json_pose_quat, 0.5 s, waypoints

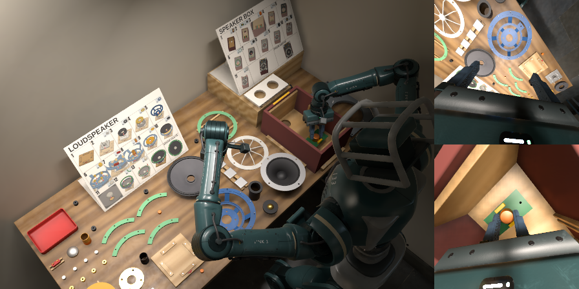R 367 -253 74, -22 12 -97, 50 87 -1, 28. L 409 270 313, 1 0 -100, -54 84 0, 110. Base. Camera -107 750 1430, 43 -40 -81, -69 -73 0
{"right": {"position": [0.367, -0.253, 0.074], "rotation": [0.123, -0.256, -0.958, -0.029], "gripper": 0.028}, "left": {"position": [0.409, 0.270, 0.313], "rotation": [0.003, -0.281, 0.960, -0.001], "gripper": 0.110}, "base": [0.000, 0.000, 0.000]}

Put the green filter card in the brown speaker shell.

{"right": {"position": [0.369, -0.251, 0.057], "rotation": [0.117, -0.260, -0.958, -0.031], "gripper": 0.001}}
